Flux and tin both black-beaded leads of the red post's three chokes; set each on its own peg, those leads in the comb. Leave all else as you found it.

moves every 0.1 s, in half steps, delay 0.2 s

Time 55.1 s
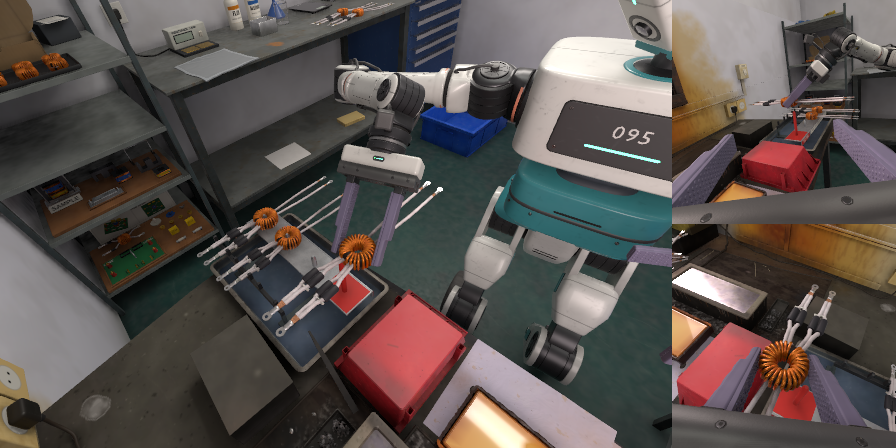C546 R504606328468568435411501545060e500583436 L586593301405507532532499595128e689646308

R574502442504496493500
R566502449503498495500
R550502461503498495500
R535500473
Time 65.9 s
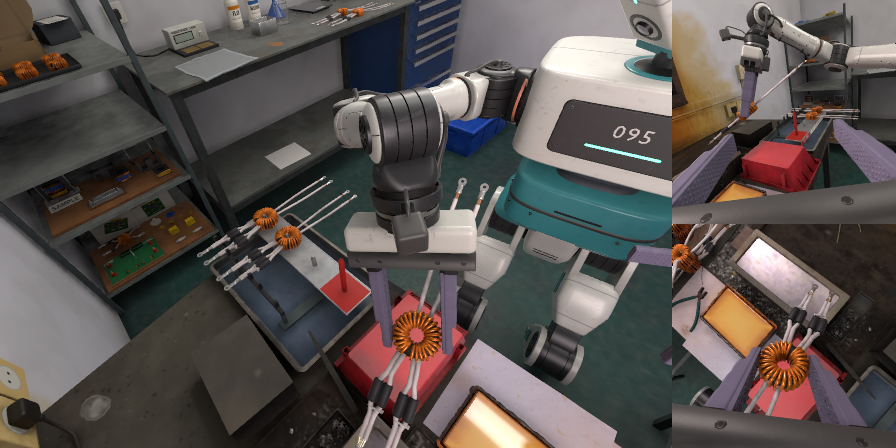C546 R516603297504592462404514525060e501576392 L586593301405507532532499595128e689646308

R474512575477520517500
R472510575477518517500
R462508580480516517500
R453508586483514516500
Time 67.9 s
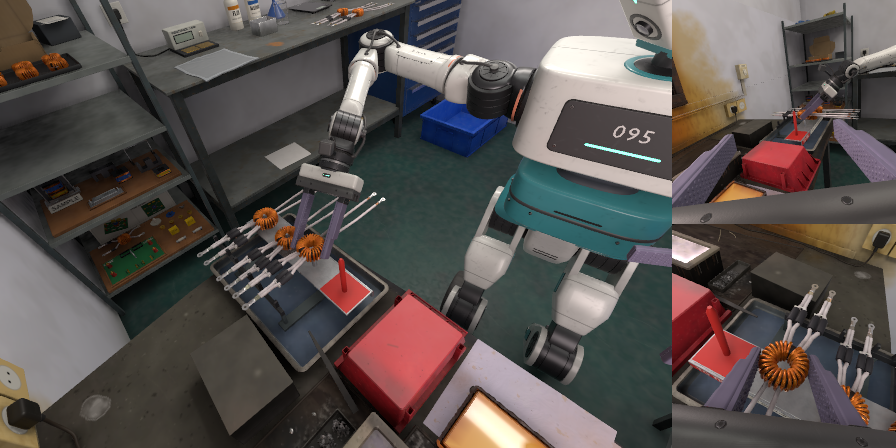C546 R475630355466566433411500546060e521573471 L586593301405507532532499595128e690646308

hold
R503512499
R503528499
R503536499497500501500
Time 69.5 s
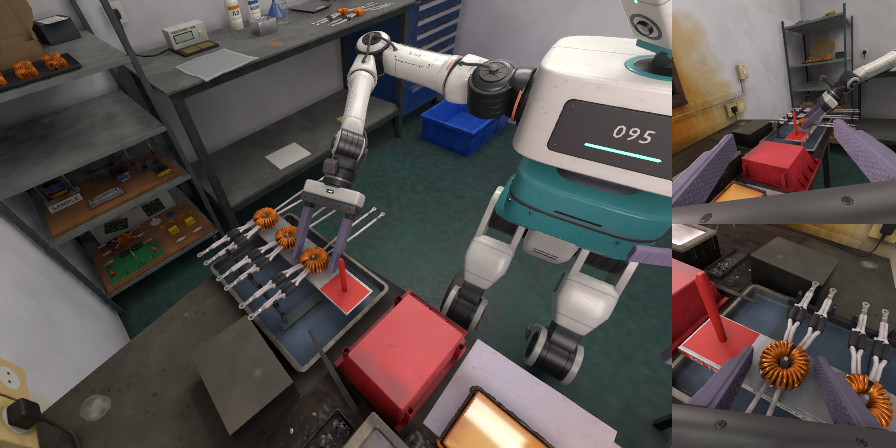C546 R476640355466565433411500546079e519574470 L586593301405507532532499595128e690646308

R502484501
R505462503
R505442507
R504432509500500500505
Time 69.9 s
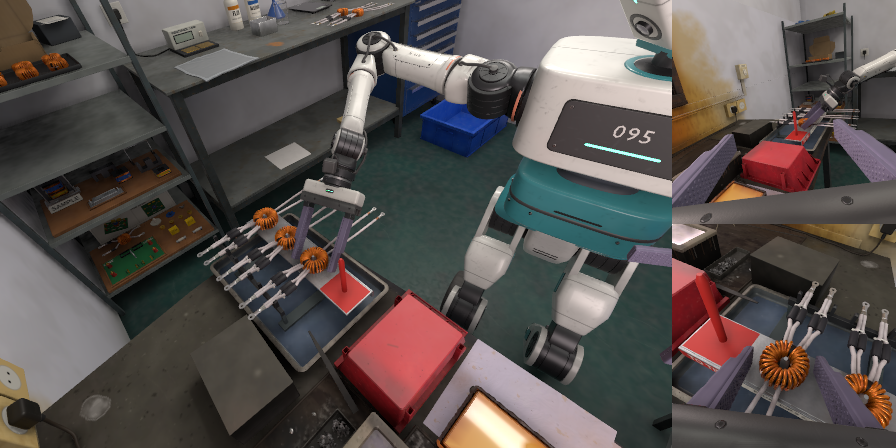C546 R476638355466566433411500546079e520573471 L586593301405507532532499595128e690646308

R501426514
R498428517499500502500
R495438518
R494450515
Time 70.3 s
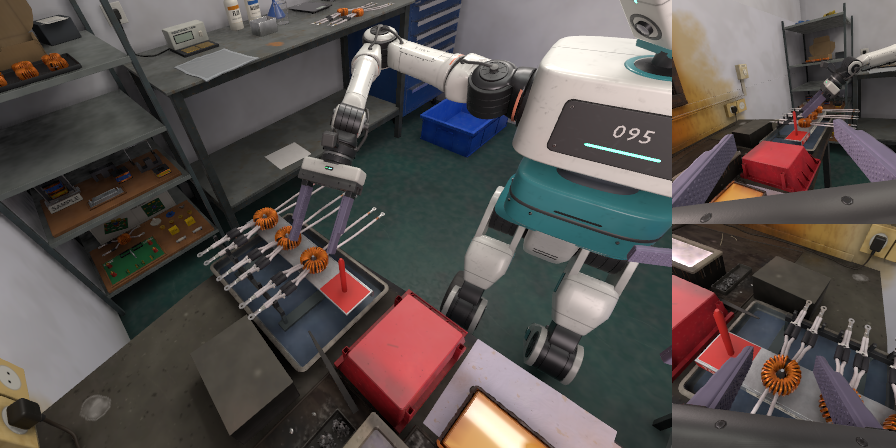C546 R477623358465566433411500546079e525571475 L586593301405507532532499595128e689646308

R494462511e508506506
R496474507
R497488505
R499496502
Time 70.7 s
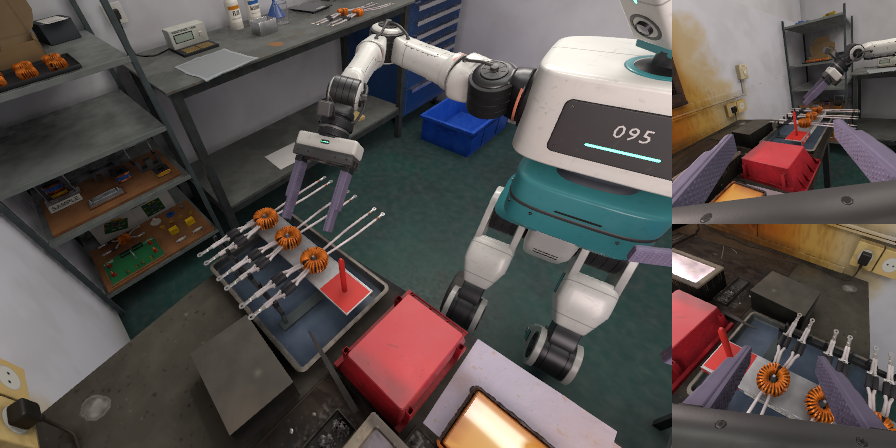C546 R476612361465565433411500546084e527571476 L586593301405507532532499595128e689646308

R500500500
hold
hold
hold
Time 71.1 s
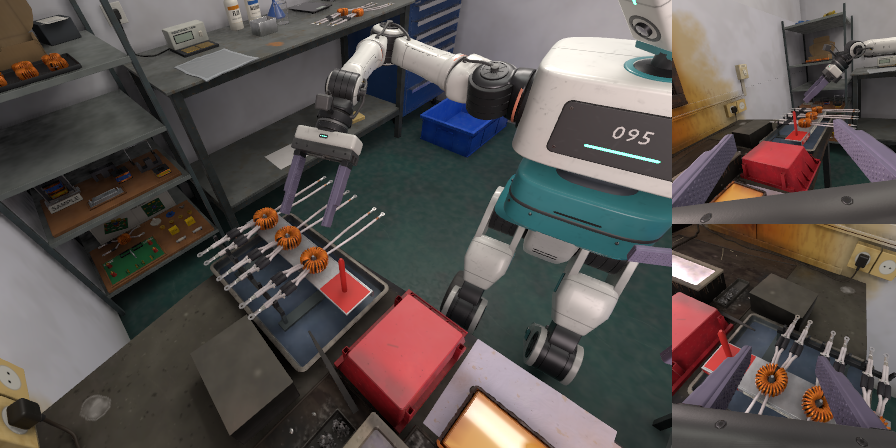C546 R476612361465565433411500546084e527571477 L586593301405507532532499595128e689646308

hold
hold
hold
hold
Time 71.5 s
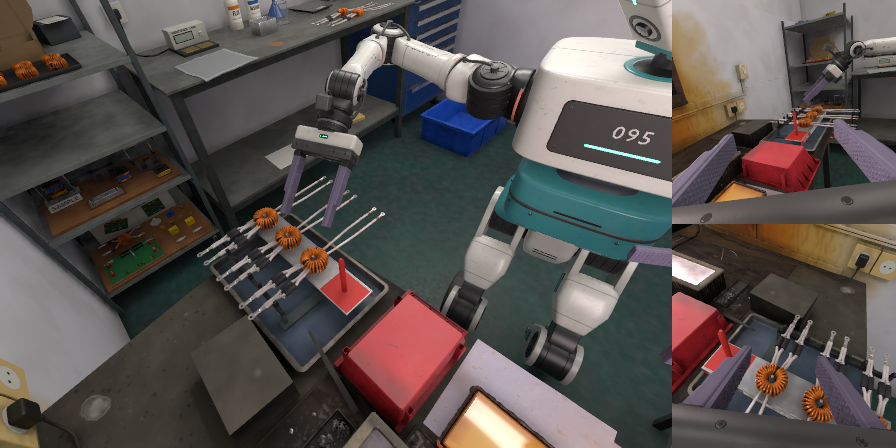C546 R476612361465565433411500546084e527571477 L586593301405507532532499595128e689646308

hold
hold
hold
hold
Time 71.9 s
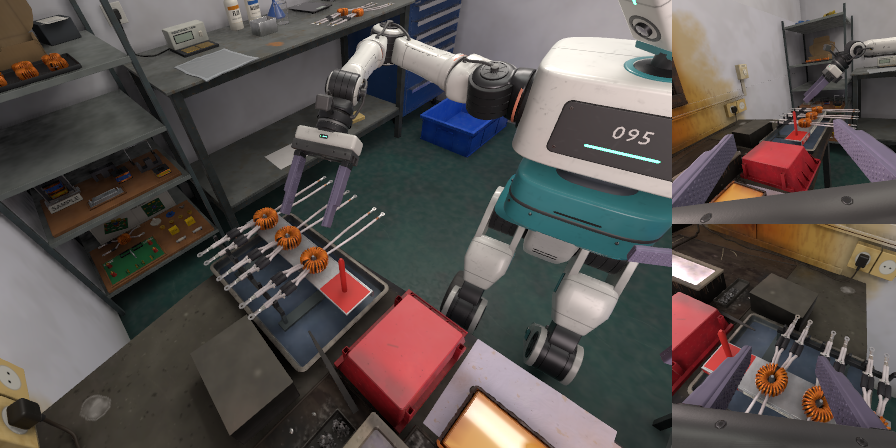C546 R476612361465565433411500546084e527571477 L586593301405507532532499595128e689646308

hold
hold
hold
hold
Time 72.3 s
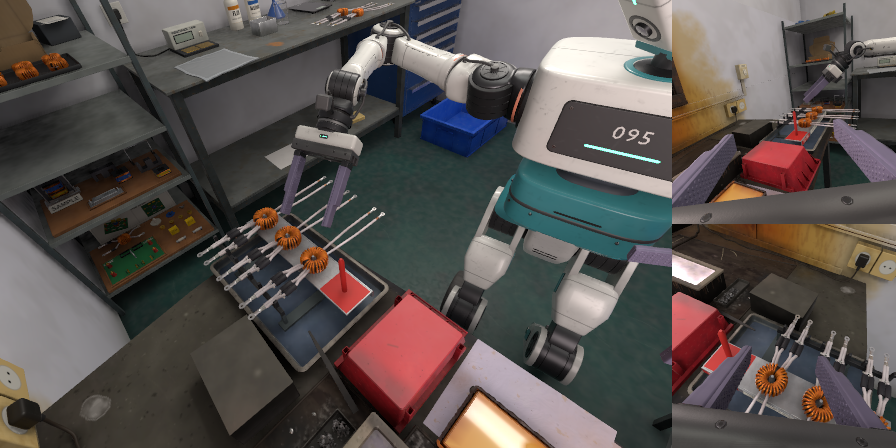C546 R476612361465565433411500546084e527571477 L586593301405507532532499595128e689646308

hold
hold
hold
hold
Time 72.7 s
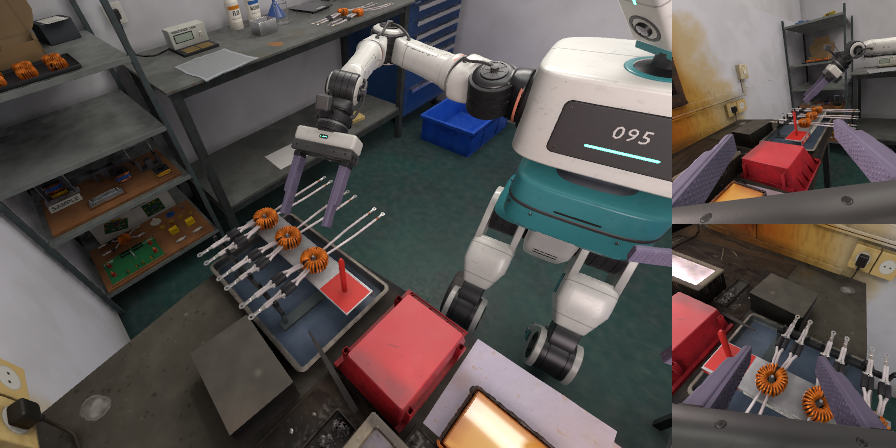C546 R476612361465565433411500546084e527571477 L586593301405507532532499595128e689646308

done
